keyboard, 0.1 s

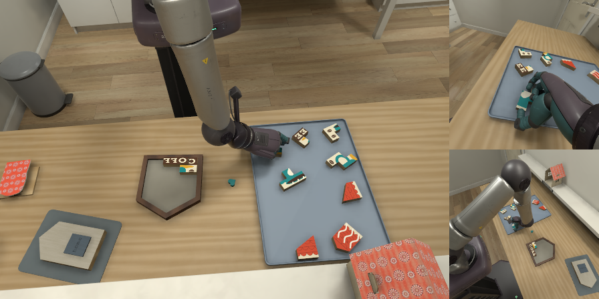R 88 732 509, 5 91 42, 99 0 -12, 31, tips 16 15 107, 16 79 108, 6 44 74, -10 40 67, -21 39 60. Base. Camera 750, -3 83 55, 100 4 0

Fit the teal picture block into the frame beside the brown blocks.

> x1
